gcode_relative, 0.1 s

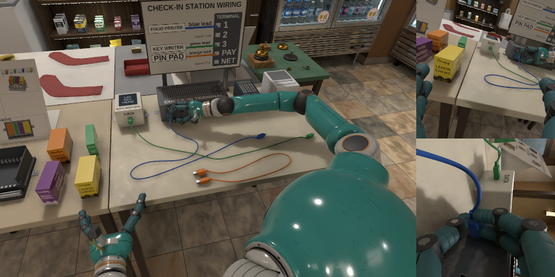R 744 -71 59, 73 64 -26, 17 20 97, 5, tips 0 -25 150, 12 -5 136, -12 -2 140. L 432 331 139, 87 -48 -11, -45 -87 21, 126, tips 0 75 145, 12 -74 147, -12 -74 147. Base. Camera 7 422 721, 53 -52 -67, -68 -73 3

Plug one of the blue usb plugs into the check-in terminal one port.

T1 G91 G1 X-1.5 Y1.5 Z-0.1 A0.0 B0.0 C0.0 S0.5
